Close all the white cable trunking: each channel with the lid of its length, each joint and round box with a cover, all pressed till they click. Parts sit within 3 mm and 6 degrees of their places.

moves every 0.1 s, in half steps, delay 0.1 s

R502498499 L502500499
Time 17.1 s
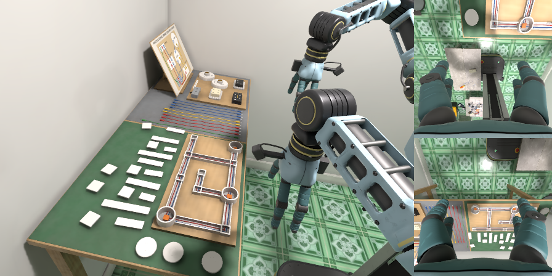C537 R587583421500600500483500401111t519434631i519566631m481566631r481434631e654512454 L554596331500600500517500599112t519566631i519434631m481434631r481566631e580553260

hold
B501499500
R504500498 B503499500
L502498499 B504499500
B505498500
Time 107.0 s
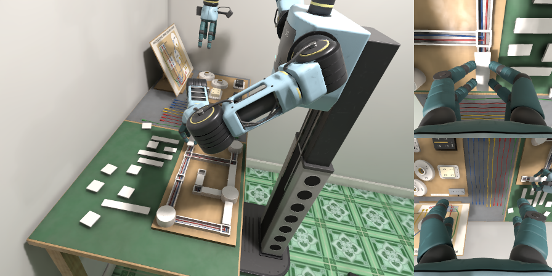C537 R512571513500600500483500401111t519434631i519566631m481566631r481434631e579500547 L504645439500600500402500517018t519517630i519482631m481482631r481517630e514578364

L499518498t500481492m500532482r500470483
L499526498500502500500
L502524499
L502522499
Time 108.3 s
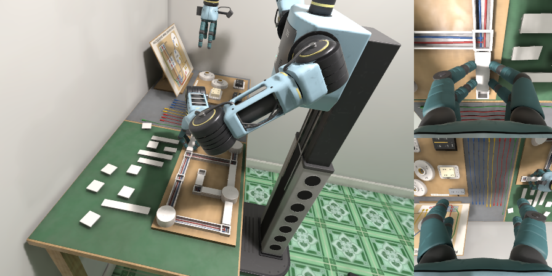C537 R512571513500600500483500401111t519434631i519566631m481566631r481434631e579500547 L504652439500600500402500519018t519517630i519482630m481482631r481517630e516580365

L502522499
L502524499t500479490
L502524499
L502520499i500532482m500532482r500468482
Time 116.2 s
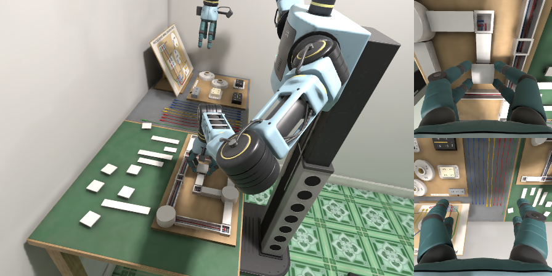C537 R512571513500600500483500401111t519434631i519566631m481566631r481434631e579500547 L515649402500600500402500518035t519525630i519474631m481474631r481525631e530571330

L502516499
L502516499
hold
hold
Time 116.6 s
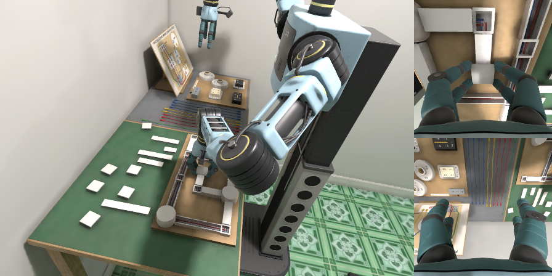C537 R512571513500600500483500401111t519434631i519566631m481566631r481434631e579500547 L515651402500600500402500518035t519525630i519474631m481474631r481525631e530572331

L502504499
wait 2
Lt500496499i500507498m500507498r500493498
L502502499t500501500i500501500m500500501r500501500
Lt500502500i500498500m500498500r500502500
L502498499t500504500i500496500m500496500r500504500
L502484499
L502468499t500495501i500505500m500505500r500496500
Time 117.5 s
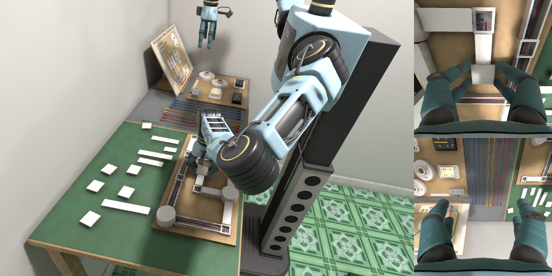C537 R512571513500600500483500401111t519434631i519566631m481566631r481434631e579500547 L515652402500600500402500518040t519528630i519472631m481472631r481528631e530572331

L502470499t500490501i500510500m500507500r500490500
L503482501t500499501i500503500m500503500r500497500
Lt500495499i500509498m500510498r500490498
L502500499t500499500i500501500m500502500r500499500
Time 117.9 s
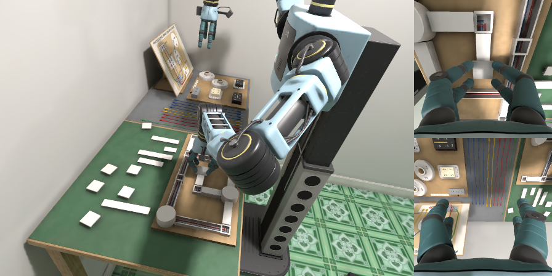C537 R512571513500600500483500401111t519434631i519566631m481566631r481434631e579500547 L515647402500600500402500518029t519523631i519477631m481476631r481523631e530571330

L502502499t500494499i500505499m500505499r500495499
L502504499t500498500i500501501m500501501r500499501
L502504499t500498500i500503500m500504500r500497500
L502506499i500500501m500500501r500500501
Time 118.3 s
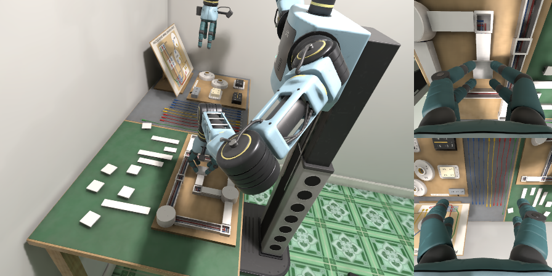C537 R512571513500600500483500401111t519434631i519566631m481566631r481434631e579500547 L515647402500600500402500518022t519519631i519481630m481480630r481519630e530571330

L502510499t500497499i500504499m500504499r500496499
L502516499t500500501i500499501m500499501r500501501
L502522499
L502528499
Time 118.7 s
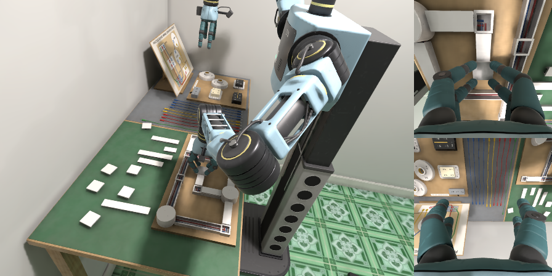C537 R512571513500600500483500401111t519434631i519566631m481566631r481434631e579500547 L515649402500600500402500518020t519519631i519482630m481482631r481517630e530571330

Lr500502501
Lm500498501
Li500497502r500503502
hold
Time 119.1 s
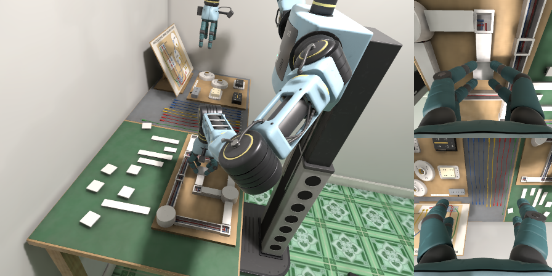C537 R513571513500600500483500401111t519434631i519566631m481566631r481434631e579500547 L515649402499600500402499518020t519519631i519483630m481482630r481518630e530571330

Lt500500499i500496502m500497501
L502522499t500505499i500491502m500492501r500508502
L500502500501502497500t500506499i500490502m500491501r500509502
L498478501501508497500t500504500i500489502m500490502r500511502
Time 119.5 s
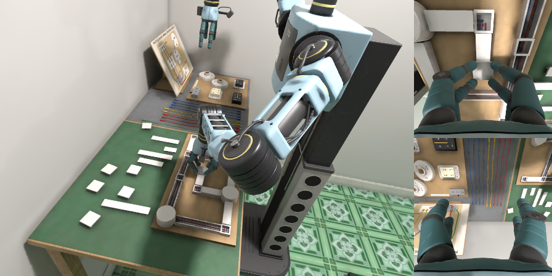C537 R513571513500600500483500401111t519434631i519566631m481566631r481434631e579500547 L515649402499600500402499518023t519521631i519482630m481481630r481518630e530572330

L491464505500520500500i500488503m500496501r500512503
L482458510500534500500i500497501m500501500r500505501
L472468515501544502500i500502499r500498499
L460482522500548500500i500504499r500496499
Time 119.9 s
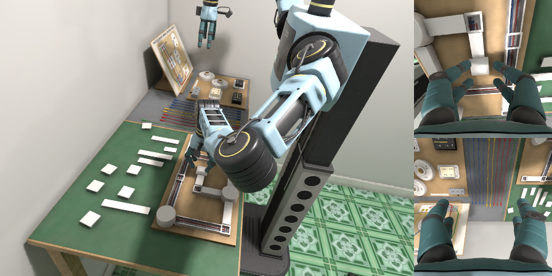C537 R512571513500600500483500401111t519434631i519566631m481566631r481434631e579500547 L513644403500600500405500532035t519524631i519473632m481475631r481528632e529570330

L450492525500548500500
L445498528500546500500
L445498528501546502500
L445498528501546502500
